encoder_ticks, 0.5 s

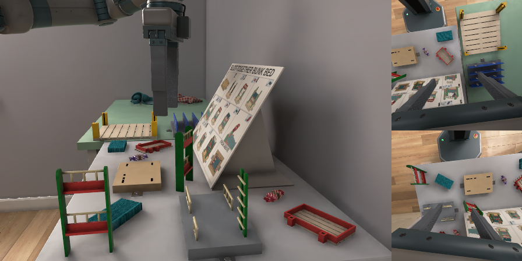R joints 94 29 -87 110 -85 94 -84, 547 -90 997, -1 0 -100, 25 97 -1, 88. L joints 102 55 -91 103 99 -97 48, 586 348 1045, 0 0 -100, 0 100 0, 128. Torso joints 688. Base. Camera 527 -668 1085, 13 96 -23, 99 -13 0
3121,2375,1058,3296,1087,3115,1088,88,3207,2677,1016,3219,3169,941,2596,128,688,0,0,2048

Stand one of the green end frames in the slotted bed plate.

3103,2267,1025,3165,1052,3078,1180,88,3209,2677,1017,3220,3171,940,2597,128,687,0,0,2048
